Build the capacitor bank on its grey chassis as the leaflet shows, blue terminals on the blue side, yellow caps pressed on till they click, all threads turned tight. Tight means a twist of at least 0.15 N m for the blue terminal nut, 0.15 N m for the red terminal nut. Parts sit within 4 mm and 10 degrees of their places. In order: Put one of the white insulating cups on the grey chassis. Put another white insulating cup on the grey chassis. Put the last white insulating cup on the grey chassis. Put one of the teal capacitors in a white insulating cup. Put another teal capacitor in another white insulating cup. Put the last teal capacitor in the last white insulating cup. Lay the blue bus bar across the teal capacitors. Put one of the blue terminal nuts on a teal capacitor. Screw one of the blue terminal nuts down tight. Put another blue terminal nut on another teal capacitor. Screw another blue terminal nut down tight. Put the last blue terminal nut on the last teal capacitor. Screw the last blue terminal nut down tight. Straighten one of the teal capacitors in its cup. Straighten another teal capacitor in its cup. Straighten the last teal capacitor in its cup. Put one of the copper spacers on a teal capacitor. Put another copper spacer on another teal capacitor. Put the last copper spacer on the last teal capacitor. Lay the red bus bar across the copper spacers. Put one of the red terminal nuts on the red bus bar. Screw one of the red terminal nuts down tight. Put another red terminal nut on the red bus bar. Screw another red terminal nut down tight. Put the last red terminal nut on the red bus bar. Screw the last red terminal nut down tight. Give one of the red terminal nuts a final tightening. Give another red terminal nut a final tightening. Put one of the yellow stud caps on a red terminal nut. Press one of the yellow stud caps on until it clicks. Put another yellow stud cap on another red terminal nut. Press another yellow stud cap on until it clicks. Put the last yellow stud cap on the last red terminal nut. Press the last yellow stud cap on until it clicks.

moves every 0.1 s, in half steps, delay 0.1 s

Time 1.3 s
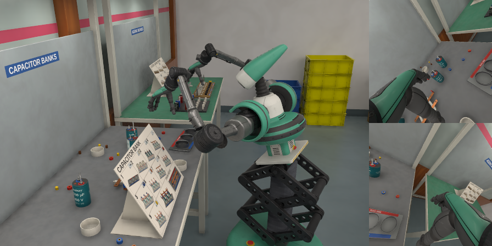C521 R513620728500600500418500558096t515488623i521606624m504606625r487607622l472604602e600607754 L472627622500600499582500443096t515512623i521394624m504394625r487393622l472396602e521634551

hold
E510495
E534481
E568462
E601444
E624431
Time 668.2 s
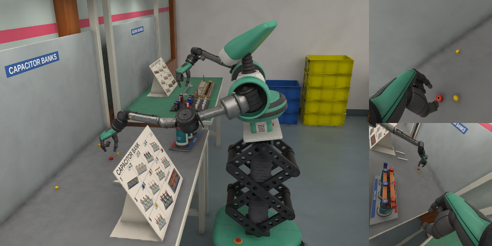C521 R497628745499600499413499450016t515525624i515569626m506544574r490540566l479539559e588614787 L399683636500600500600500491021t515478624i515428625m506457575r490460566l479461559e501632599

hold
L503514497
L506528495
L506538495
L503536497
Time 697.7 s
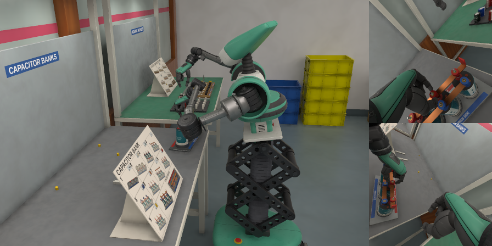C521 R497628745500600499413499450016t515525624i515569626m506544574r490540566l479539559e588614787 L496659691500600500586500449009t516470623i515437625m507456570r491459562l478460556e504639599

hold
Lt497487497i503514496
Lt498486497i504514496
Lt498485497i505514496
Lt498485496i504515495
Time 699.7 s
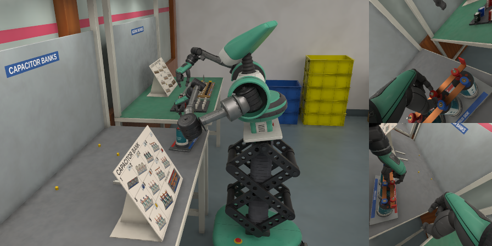C521 R497628745500600499413499450016t515525624i515569626m506544574r490540566l479539559e588614787 L496659691500600500586500449008t517469624i515437625m507456570r491459562l478460556e504639599

Li503514496
Lt496487496
Lt497486496i504515495
Lt498485496i504515495
Lt499484496
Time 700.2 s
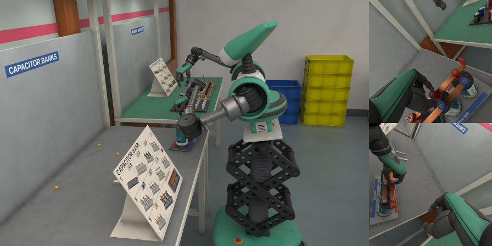C521 R497628745500600499413499450016t515525624i515569626m506544574r490540566l479539559e588614787 L496659691500600500586500449007t512469624i518438626m507456570r491459562l478460556e504639599

Lt500484497i501515495
Lt501484497i500515495
hold
Lt496500500i504501500
Lt495502500i505498500
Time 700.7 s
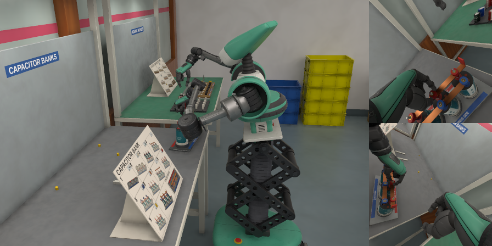C521 R497628745499600499413499450016t515525624i515569626m506544574r490540566l479539559e588614787 L496659691500600500586500449000t503464624i526442626m507456570r491459562l478460556e504639599

Lt497503500i503497500
Lt503506500i497494500
Lt511508500i490493500
Lt515507500i486494500
Lt512502500i490498500
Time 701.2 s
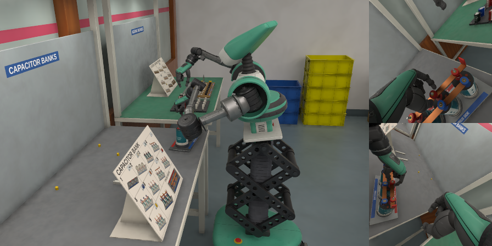C521 R497628745500600499413499450016t515525624i515569626m506544574r490540566l479539559e588614787 L496659691500600500586500449009t505470624i525436626m507456570r491459562l478460556e504639599

Lt506495499i495505499
Lt502488498i500512498
Lt501485497i502515497
Lt497487497i502514497
hold
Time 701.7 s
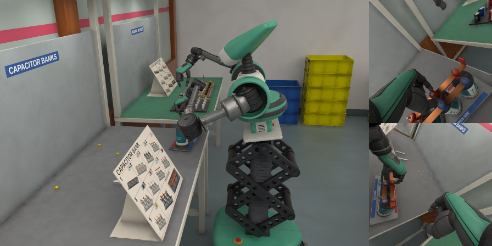C521 R497628745500600499413499450016t515525624i515569626m506544574r490540566l479539559e588614787 L496659691500600500586500449008t516469624i515437626m507456570r491459562l478460556e504639599

Lt497487496i503514495
Lt497486496i504514495
Lt498485496i505515495
Lt498484497i504515496
Lt500484497i503515496
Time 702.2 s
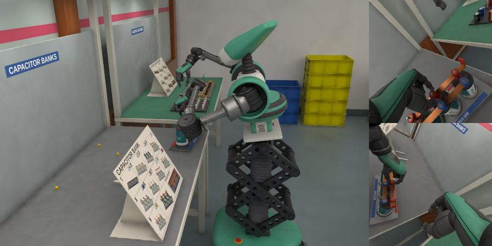C521 R497628745500600499413499450016t515525624i515569626m506544574r490540566l479539559e588614787 L496659691500600500586500449006t509468624i521439626m507456570r491459562l478460556e504639599

Lt501484497i501515495
Li499515495
Lt497499500i502501500
Lt496502500i504498500
Lt496503500
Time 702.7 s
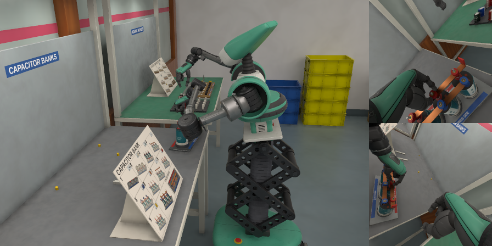C521 R497628745500600499413499450016t515525624i515569626m506544574r490540566l479539559e588614787 L496659691500600500586500449000t503464624i527443626m507456570r491459562l478460556e504639599

Lt501505500i500495500
Lt508507500i493493500
Lt514507500i487493500
Lt514505500i488496500
Lt508499500i493502500
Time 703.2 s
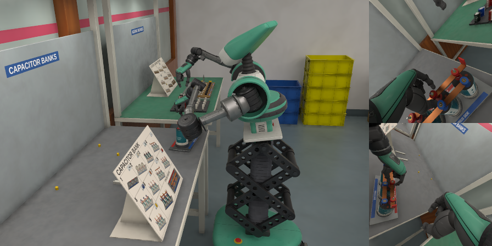C521 R497628745500600499413499450016t515525624i515569626m506544574r490540566l479539559e588614787 L496659691500600500586500449012t509472624i522434626m507456570r491459562l478460556e504639599

Lt503491498i498509498
Lt501485497i501515497
Lt497487497i502515497
Lt497488497i502514496
Lt497487497i503514496
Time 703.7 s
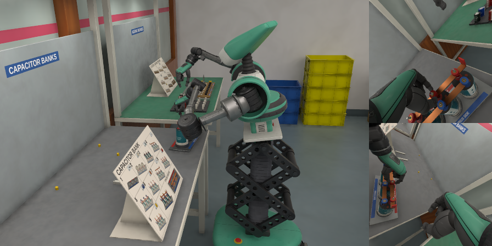C521 R497628745500600499413499450016t515525624i515569626m506544574r490540566l479539559e588614787 L496659691500600500586500449008t516469624i515437626m507456570r491459562l478460556e504639599

Lt498486496i504514495
Lt498485496i505514495
Lt498485496i504515495
Lt499484497
Lt501484498i501515496
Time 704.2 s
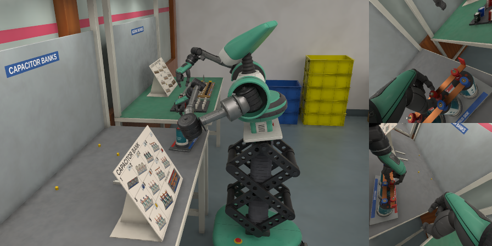C521 R497628745500600499413499450016t515525624i515569626m506544574r490540566l479539559e588614787 L496659691500600500586500449005t508467624i522440626m507456570r491459562l478460556e504639599

Lt502484498i500515496
Lt497498500i503503500
Lt496500500i503499500
Lt496502500i504498500
Lt499503500i502496500
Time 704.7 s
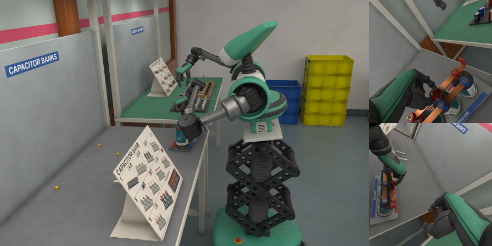C521 R497628745500600499413499450016t515525624i515569626m506544574r490540566l479539559e588614787 L496659691500600500586500449002t501465624i528442626m507456570r491459562l478460556e504639599

Lt505507500i496494500
Lt512508500i489493500
Lt514506500i486495500
Lt511501499i491499499
Lt505494498i496506498
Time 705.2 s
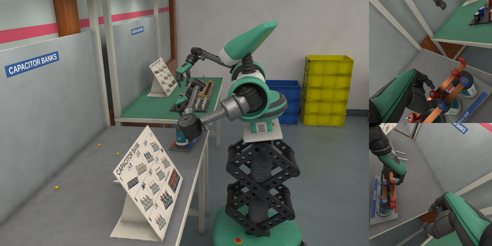C521 R497628745500600499413499450016t515525624i515569626m506544574r490540566l479539559e588614787 L496659691500600500586500449013t511473625i519434626m507456570r491459562l478460556e504639599

Lt502487497i501513497
Lt501485497i502515497
Lt497488497
Lt497488497i502514496
Lt496487497i503514496
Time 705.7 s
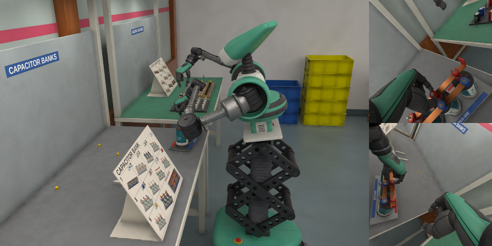C521 R497628745499600499413499450016t515525624i515569626m506544574r490540566l479539559e588614787 L496659691500600500586500449007t515469624i516437626m507456570r491459562l478460556e504639599

Lt497486496i504515495
Lt497485496i504515495
Lt499484497i504515496
Lt500484497i502515495
Lt502484497i501515495
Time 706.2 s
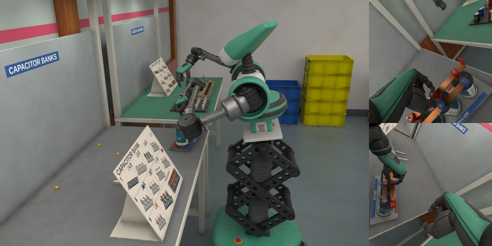C521 R497628745500600499413499450016t515525624i515569626m506544574r490540566l479539559e588614787 L496659691500600500586500449005t508467624i522439626m507456570r491459562l478460556e504639599

Lt503485497i498515495
Lt497499500i503501500
Lt495502500i504498500
Lt497503500i503497500
Lt502506500i498494500
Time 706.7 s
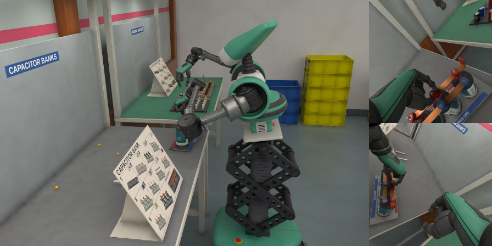C521 R497628745500600499413499450016t515525624i515569626m506544574r490540566l479539559e588614787 L496659691500600500586500449002t500465624i529442625m507456570r491459562l478460556e504639599

Lt509508500i491493500
Lt514507500i487493500
Lt513503500i489497500
Lt508497499i495503499
Lt503490498i499511498
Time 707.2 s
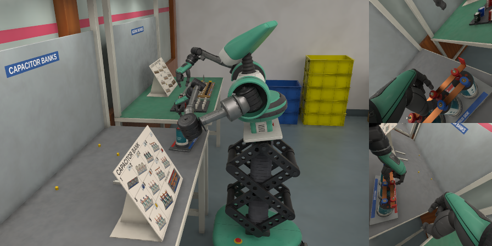C521 R497628745500600499413499450016t515525624i515569626m506544574r490540566l479539559e588614787 L496659691500600500586500449014t514473624i517433626m507456570r491459562l478460556e504639599

Lt501485497i502515497
Lt497487497i502514497
hold
Lt497487497i503514496
Lt498487497
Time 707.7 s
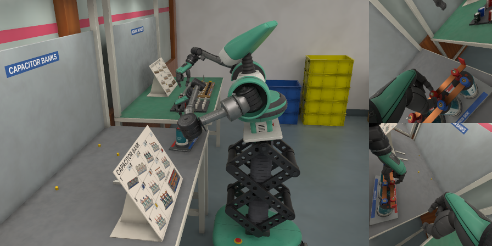C521 R497628745499600499413499450016t515525624i515569626m506544574r490540566l479539559e588614787 L496659691500600500586500449007t515469624i516437626m507456570r491459562l478460556e504639599

Lt498486496i504515495
Lt498485496i504515495
Lt499484497
Lt500484498i501515496
Lt502484498i499515496
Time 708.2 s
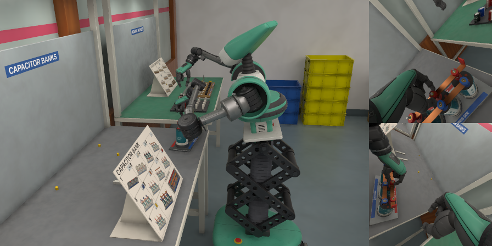C521 R497628745500600499413499450016t515525624i515569626m506544574r490540566l479539559e588614787 L496659691500600500586500449004t507467624i523440626m507456570r491459562l478460556e504639599

Lt497498500i503502500
Lt496501500i504499500
Lt496502500i505498500
Lt500504500i501496500
Lt506507500i494493500
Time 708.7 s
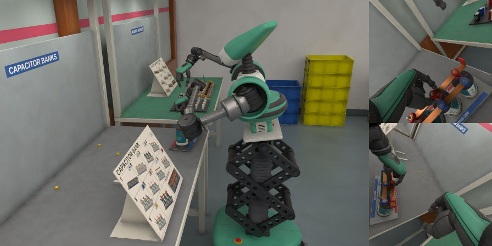C521 R497628745500600499413499450016t515525624i515569626m506544574r490540566l479539559e588614787 L496659691500600500586500449002t500466624i529441626m507456570r491459562l478460556e504639599

Lt513508500i488493500
Lt514506500i487495500
Lt510500499i492501499
Lt504492498i497508498
Lt501486497i501514497
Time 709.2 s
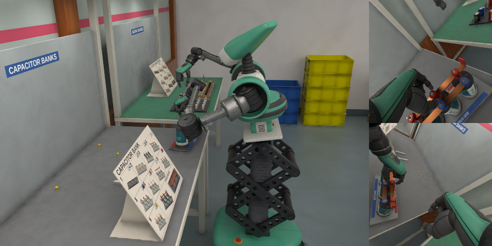C521 R497628745500600499413499450016t515525624i515569626m506544574r490540566l479539559e588614787 L496659691500600500586500449012t516472624i515435626m507456570r491459562l478460556e504639599

Lt500486497i502515497
Lt497488497
Lt497488497i503514496
Lt497487496i504514495
Lt497486496
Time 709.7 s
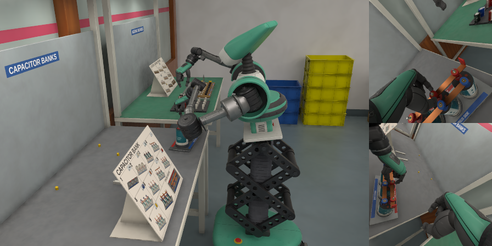C521 R497628745499600499413499450016t515525624i515569626m506544574r490540566l479539559e588614787 L496659691500600500586500449007t514469624i516438626m507456570r491459562l478460556e504639599

Lt498485496i504515495
Lt498484497
Li502515496
Lt502484498i500515496
hold
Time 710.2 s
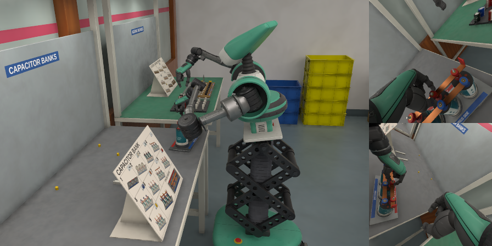C521 R497628745499600499413499450016t515525624i515569626m506544574r490540566l479539559e588614787 L496659691500600500586500449003t506466624i524440626m507456570r491459562l478460556e504639599

Lt497500500i504500500
Lt495502500i505498500
Lt497504500i503496500
Lt503506500i497494500
Lt511507500i490493500
